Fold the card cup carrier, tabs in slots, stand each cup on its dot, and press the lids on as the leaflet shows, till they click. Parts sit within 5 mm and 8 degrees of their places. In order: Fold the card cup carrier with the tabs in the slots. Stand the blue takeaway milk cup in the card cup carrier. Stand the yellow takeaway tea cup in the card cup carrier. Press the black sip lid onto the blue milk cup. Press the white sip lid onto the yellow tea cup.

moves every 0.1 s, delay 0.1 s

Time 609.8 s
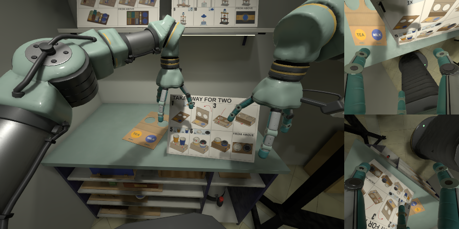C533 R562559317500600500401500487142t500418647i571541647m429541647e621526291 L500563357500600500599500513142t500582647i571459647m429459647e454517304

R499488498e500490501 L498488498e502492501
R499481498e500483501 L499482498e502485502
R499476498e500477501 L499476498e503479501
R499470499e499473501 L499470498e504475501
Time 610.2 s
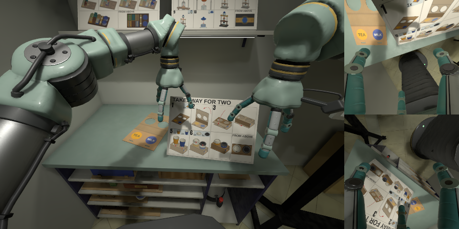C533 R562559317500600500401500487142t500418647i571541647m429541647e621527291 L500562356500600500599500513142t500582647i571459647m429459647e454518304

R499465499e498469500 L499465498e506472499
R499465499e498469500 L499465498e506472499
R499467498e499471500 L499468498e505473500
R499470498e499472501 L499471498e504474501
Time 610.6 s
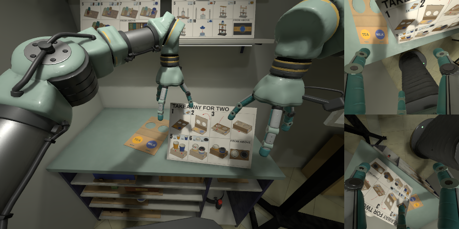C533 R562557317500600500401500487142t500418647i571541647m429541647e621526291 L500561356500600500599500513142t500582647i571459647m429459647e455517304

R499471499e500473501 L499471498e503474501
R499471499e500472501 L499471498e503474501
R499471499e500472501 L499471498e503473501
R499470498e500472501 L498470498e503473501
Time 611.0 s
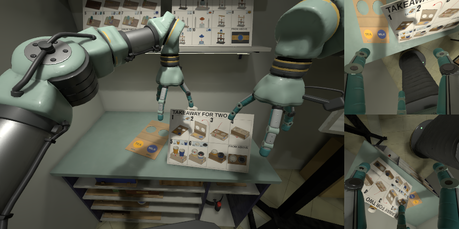C533 R562557317500600500401500487142t500418647i571541647m429541647e621526291 L500561356500600500599500513142t500582647i571459647m429459647e455517304

R499469498e499472501 L498470498e504473501
R499469498e499472501 L498470498e504474500
R499471499e499473501 L499472498e504475501
R499472499e499473501 L499472498e504475501
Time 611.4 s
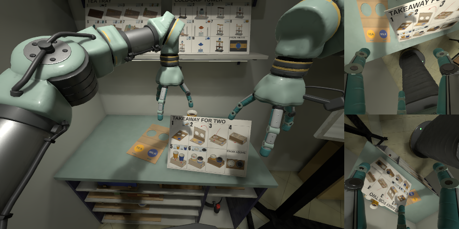C533 R562557317500600500401500487142t500418647i571541647m429541647e621526291 L500561356500600500599500513142t500582647i571459647m429459647e455517304

R499472499e499473501 L499472498e503475501
R499471499e499473501 L499471498e504474501
R498471498e499472501 L499471498e504474501
R498470498e499472501 L499470498e504474501
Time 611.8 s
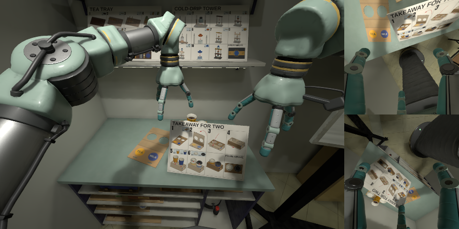C533 R562557317500600500401500487142t500418647i571541647m429541647e621525291 L500561356500600500599500513142t500582647i571459647m429459647e455516304

R498470498e499472501 L499470497e504474501
R499471498e500473501 L499472497e503475501
R499474499e500475502 L498475498e502476502
R499479499e501478502 L498479498e500479503
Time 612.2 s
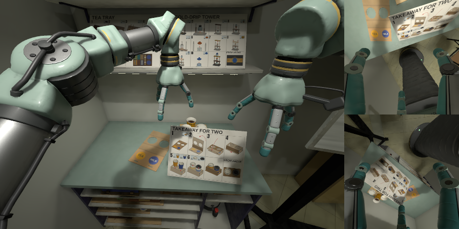C533 R562557317500600500401500487142t500418647i571541647m429541647e621526291 L500561356500600500599500513142t500582647i571459647m429459647e455517303

R499485499e501485502 L498485498e501485503
R499491498
hold
hold
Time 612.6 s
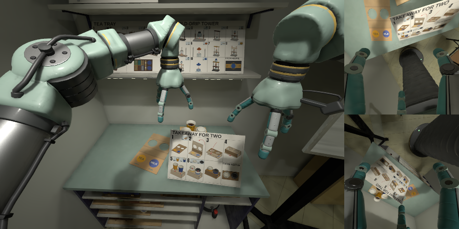C533 R562559317500600500401500487142t500418647i571541647m429541647e621526291 L500563356500600500599500513142t500582647i571459647m429459647e454517304

hold
hold
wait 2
B502501501
B508506505
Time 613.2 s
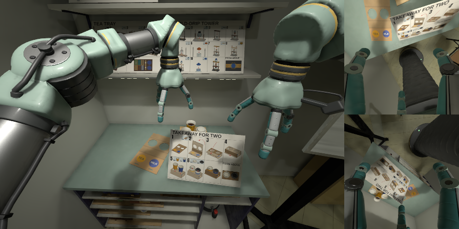C533 R562559317500600500401500487142t500418647i571541647m429541647e621526291 L500563356500600500599500513142t500582647i571459647m429459647e454517304

B516513510
B524519514
B532525519
B538531523
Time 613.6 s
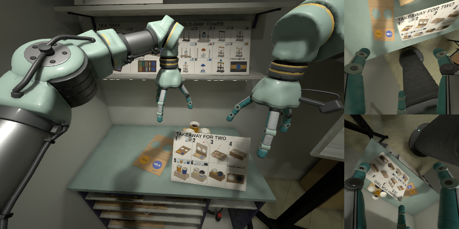C533 R561559318499600500401499487142t500418647i571541647m429541647e618526294 L499562357499600500599501513142t500582647i571459647m429459647e451517306

L497499500 B543535526
B546538528
B548539530
B549540530
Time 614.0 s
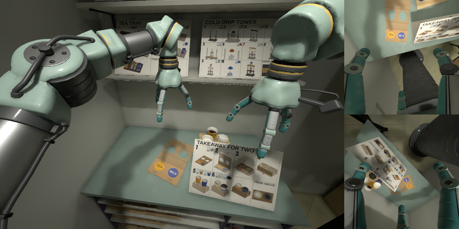C533 R561559317500600500401500487142t500418647i571541647m429541647e620526291 L499563357500600500599500514142t500582647i571459647m429459647e453517304

B548539529
B545536527
B540533525
B535528522
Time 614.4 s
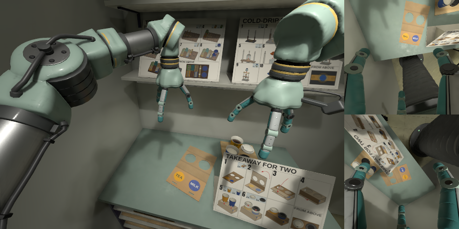C533 R562559316500600500401500487142t500418647i571541647m429541647e622526290 L500563356500600500599500513142t500582647i571459647m429459647e454516303

B528523518
B520516513
B512509507
hold
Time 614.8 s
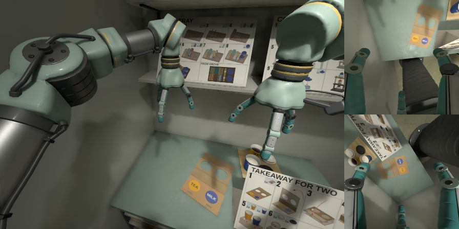C533 R562559316500600499401500487142t500418647i571541647m429541647e622526290 L501563355500600499599500513142t500582647i571459647m429459647e454516303

hold
hold
hold
hold
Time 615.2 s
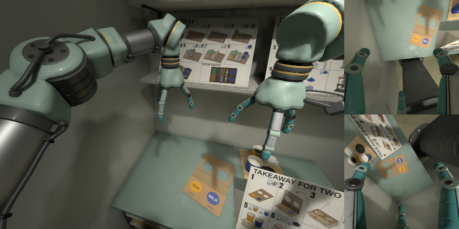C533 R562559316500600500401500487142t500418647i571541647m429541647e622526290 L500562356500600500599500513142t500582647i571459647m429459647e454516304

hold
hold
hold
hold
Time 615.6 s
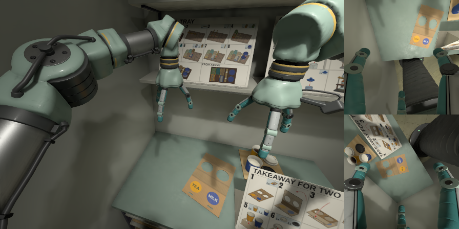C533 R561559317500600500401500487142t500418647i571541647m429541647e621526291 L500563356500600500599500514142t500582647i571459647m429459647e454517304

L500498496
R499499498
hold
L497500499
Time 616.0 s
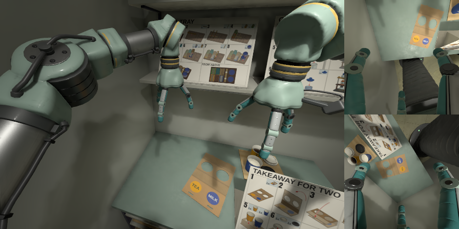C533 R562559317500600500401500487142t500418647i571541647m429541647e621526291 L500562356500600500599500513142t500582647i571459647m429459647e454517304

hold
hold
hold
hold
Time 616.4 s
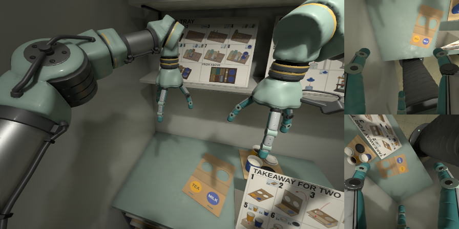C533 R562559317500600500401500487142t500418647i571541647m429541647e621526291 L500563356500600500599500513142t500582647i571459647m429459647e454517304

hold
hold
Lt500503499i503498499m497498499
Lt500512493i510494494m490494494
